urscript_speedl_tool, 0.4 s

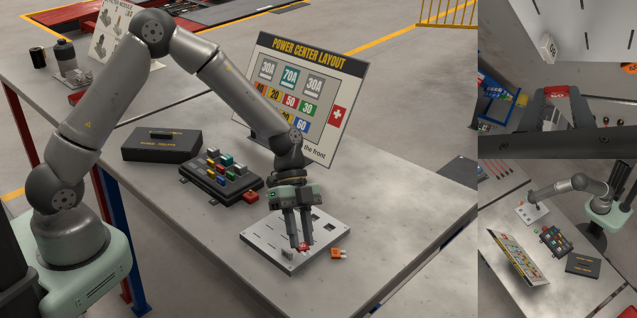R 99 690 733, 10 74 -67, 84 30 45, 28. Base. Camera 767, -3 54 84, 100 5 0

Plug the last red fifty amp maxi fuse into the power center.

speedl(in_tool([0.173, -0.043, -0.200, 0.20, 0.34, -1.10]), a=5)
rq_move(253)
set_base([0.000, 0.000, 0.000])
